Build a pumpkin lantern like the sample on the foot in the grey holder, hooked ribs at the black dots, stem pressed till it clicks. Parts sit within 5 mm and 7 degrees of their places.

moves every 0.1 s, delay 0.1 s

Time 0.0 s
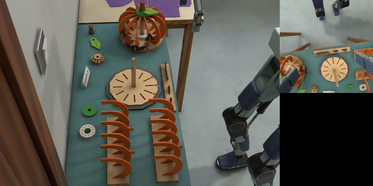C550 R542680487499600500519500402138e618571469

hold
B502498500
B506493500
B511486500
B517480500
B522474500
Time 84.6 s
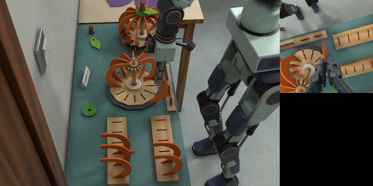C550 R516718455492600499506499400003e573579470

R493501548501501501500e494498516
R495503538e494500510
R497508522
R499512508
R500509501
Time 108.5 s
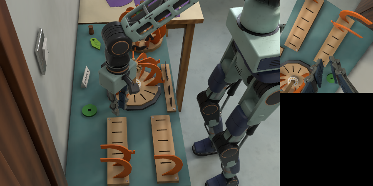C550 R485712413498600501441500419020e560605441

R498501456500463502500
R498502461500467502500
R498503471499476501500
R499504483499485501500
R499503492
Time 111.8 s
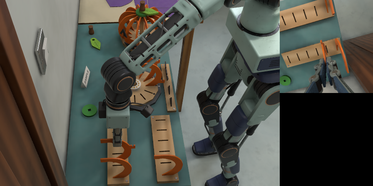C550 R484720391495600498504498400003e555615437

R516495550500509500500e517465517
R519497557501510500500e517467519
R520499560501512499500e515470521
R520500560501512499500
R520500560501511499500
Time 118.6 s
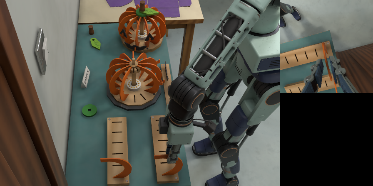C550 R525725381495600499506499400020e579604431

R500502500
hold
R500500500500500500480
hold
hold
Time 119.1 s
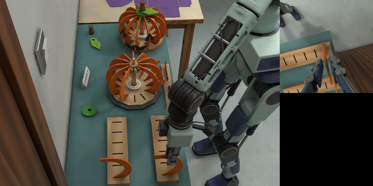C550 R524727381495600499506499400014e578605430

hold
hold
hold
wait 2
R500494500
R500488500
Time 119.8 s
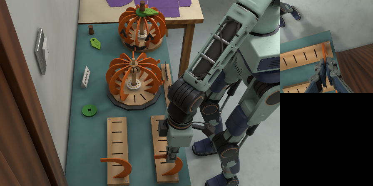C550 R524727381495600499506499400003e578605430

R500484500
R499483502500501500500
R496485511500507500500
R492488523500513499500
R487492538500521499500
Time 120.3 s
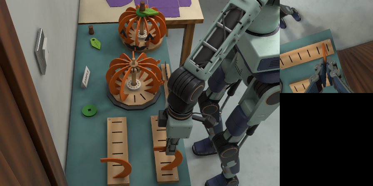C550 R523719384495600499499499400003e580600434

R481495549500529499500
R479498557500533499500
R479500558501533499500
R479500558501534499500e494495509
R479500558501535499500
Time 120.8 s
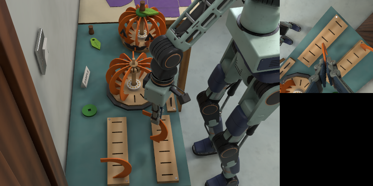C550 R513718412496600501446499416003e577593442

R479500559502534500500
R478500559502534500500
R478500559502534500500
R479501557502533501500
R481502551502529501500
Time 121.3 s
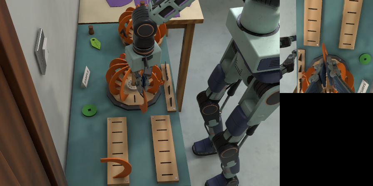C550 R502718444499600504406501466003e571592447

R485503540501523501500
R491508524501514501500
R497513509501505501500
R500510502
R500504500500500500500
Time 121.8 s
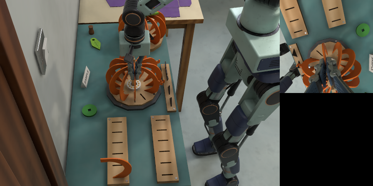C550 R496722459499600506400499495003e564596448

hold
hold
hold
R500501500
R499503501499500499500
R498504501
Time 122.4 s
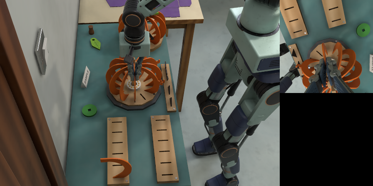C550 R496722459499600506400500495003e563596448

R499503502
R500503501
R500504501499500500500
R500505501
R500505500
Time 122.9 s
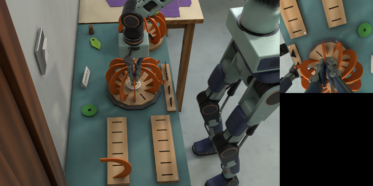C550 R496725460501600504400501495003e561597449

R500505500499500500500
R500506500
R500505500
hold
hold
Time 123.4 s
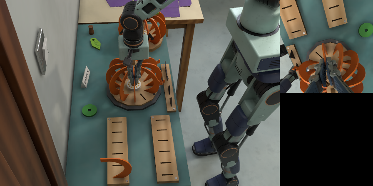C550 R496727460501600503400501495003e560598449

hold
R500500500500500500510
hold
hold
hold
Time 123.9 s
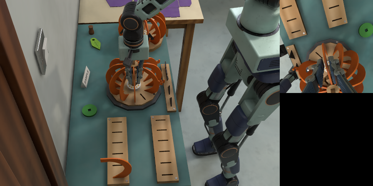C550 R496727460501600503400501495016e560598449

R500492500
R500478500
R499472490500495500500
R496477471500484500500e512495496
R492484453499474500504e508501491
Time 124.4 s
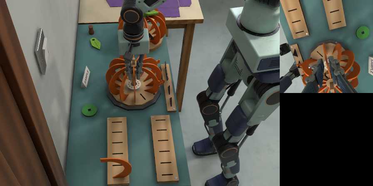C550 R495717454500600503401500484016e565594450

R491490443499468500500
R491493437499465500500
R491494436499465500500
R491496434499464501500
R490497435499464501500
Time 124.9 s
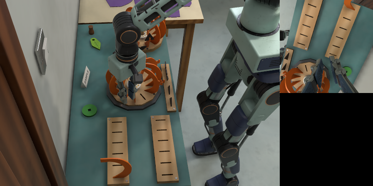C550 R490713421498600502431500428020e564600443

R491498436499464501500
R490499435499464501500
R491501439499466501500
R491502444499469502500
R493503455499475502500
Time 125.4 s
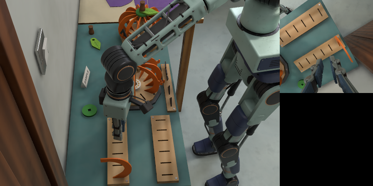C550 R485712390496600500483500401020e558612437

R496504468499482501500
R497504482499490500500
R498503493499496500500
hold
hold
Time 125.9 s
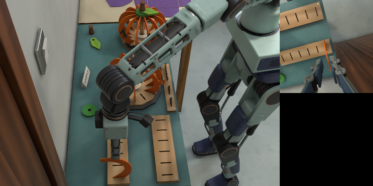C550 R483714378495600499506499400020e553624433

hold
R501509499
R502517499501501500500
R502523499
R501524499
